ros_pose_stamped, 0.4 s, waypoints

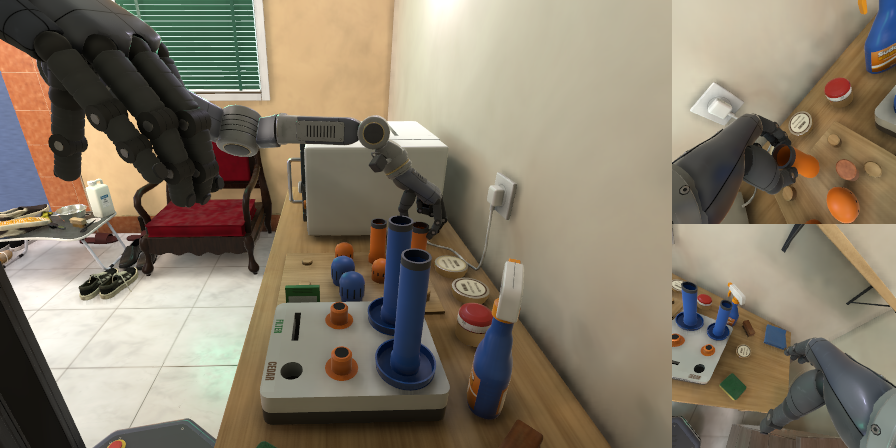R 291 -270 413, 0 0 -100, 90 -44 0, 96, tips 15 -12 123, 21 106 124, 4 106 125, -13 107 122, -28 104 102. L 706 123 134, 0 0 -100, -89 46 0, 30, tips 15 -24 124, 23 -69 125, 6 -69 125, -10 -40 62, -21 -39 56. Base. Camera 384 -543 488, 18 89 -43, 98 -20 0
right_pose: {position: {x: 0.2907, y: -0.2697, z: 0.4125}, orientation: {x: -0.848, y: -0.530, z: 0.000, w: 0.002}}
right_gripper: {position: 0.0960}
right_thumb: {thumb_x: 0.0149, thumb_y: -0.0121, thumb_z: 0.1230}
right_index: {index_x: 0.0211, index_y: 0.1057, index_z: 0.1242}
right_middle: {middle_x: 0.0039, middle_y: 0.1063, middle_z: 0.1253}
right_ring: {ring_x: -0.0125, ring_y: 0.1067, ring_z: 0.1216}
right_little: {little_x: -0.0282, little_y: 0.1044, little_z: 0.1022}
left_pose: {position: {x: 0.7060, y: 0.1235, z: 0.1342}, orientation: {x: -0.518, y: 0.855, z: 0.000, w: 0.001}}
left_gripper: {position: 0.0300}
left_thumb: {thumb_x: 0.0153, thumb_y: -0.0238, thumb_z: 0.1240}
left_index: {index_x: 0.0235, index_y: -0.0690, index_z: 0.1253}
left_middle: {middle_x: 0.0059, middle_y: -0.0687, middle_z: 0.1251}
left_ring: {ring_x: -0.0097, ring_y: -0.0401, ring_z: 0.0621}
left_little: {little_x: -0.0207, little_y: -0.0395, little_z: 0.0558}
base: {forward: 0.0000, left: 0.0000, turn_left: 0.000}

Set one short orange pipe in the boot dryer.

right_pose: {position: {x: 0.2900, y: -0.2698, z: 0.4126}, orientation: {x: -0.848, y: -0.530, z: -0.001, w: 0.002}}
right_thumb: {thumb_x: 0.0149, thumb_y: -0.0120, thumb_z: 0.1231}
right_ring: {ring_x: -0.0126, ring_y: 0.1067, ring_z: 0.1216}
left_pose: {position: {x: 0.6389, y: 0.1092, z: 0.1815}, orientation: {x: -0.504, y: 0.864, z: -0.002, w: 0.000}}
left_gripper: {position: 0.0154}
left_thumb: {thumb_x: 0.0177, thumb_y: -0.0483, thumb_z: 0.1166}
left_index: {index_x: 0.0217, index_y: -0.0550, index_z: 0.1213}
left_middle: {middle_x: 0.0059, middle_y: -0.0554, middle_z: 0.1203}
left_ring: {ring_x: -0.0096, ring_y: -0.0406, ring_z: 0.0579}
left_little: {little_x: -0.0208, little_y: -0.0397, little_z: 0.0534}
base: {forward: 0.0000, left: 0.0001, turn_left: 0.000}
